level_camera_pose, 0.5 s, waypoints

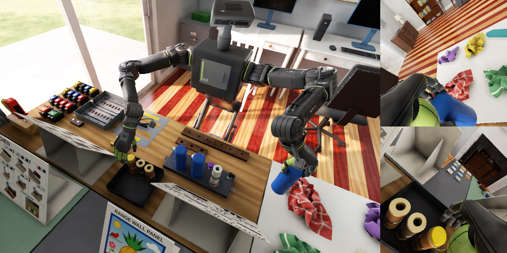R -243 751 516, -1 100 1, -37 1 -93, 54, tips 14 12 124, 21 81 126, 4 81 125, -12 82 122, -27 84 110. L 389 566 340, -1 100 1, -99 -1 10, 51, tips 15 -14 124, 21 -79 125, 4 -81 125, -13 -74 122, -28 -76 109. Base. Camera 891, 4 72 69, 100 -5 0
R439688379499600501463501407054t500500500i500500500m500500500r500500500l500500500 L597642335499600501401499510051t500500500i500500500m500500500r500500500l500500500 B500500500

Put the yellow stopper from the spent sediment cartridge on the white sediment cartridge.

R439692379499600501464501407055i500501500 L597641335499600501401499510036t503461488i499522495m501514496r501504499
